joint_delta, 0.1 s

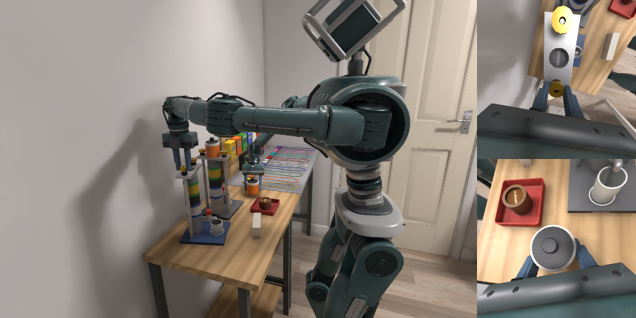R joints 74 65 -123 71 -33 52 -121, 389 -391 39, -2 57 -82, 100 4 0, 59. L joints 95 4 -94 53 97 -90 -48, 569 16 301, 0 0 -100, -99 12 0, 27. Torso joints 483. Base. Camera 209 846 608, 18 -93 -31, -98 -18 -5

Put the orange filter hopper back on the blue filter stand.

R557537488570452501558481 L497505504507497503209491 B500500500
